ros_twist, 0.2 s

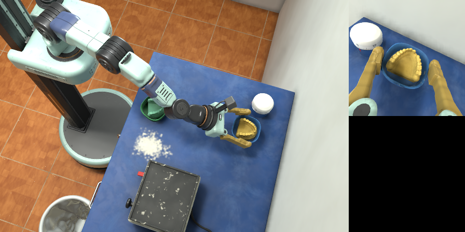R 633 -74 72, 85 21 -49, 25 -97 1, 81. Camera 526 -428 978, -10 34 -94, 95 31 1

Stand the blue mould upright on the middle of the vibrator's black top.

twist: {linear: {x: -0.095, y: -0.156, z: 0.137}, angular: {x: 0.02, y: 0.01, z: -0.28}}
gripper: {position: 0.076}
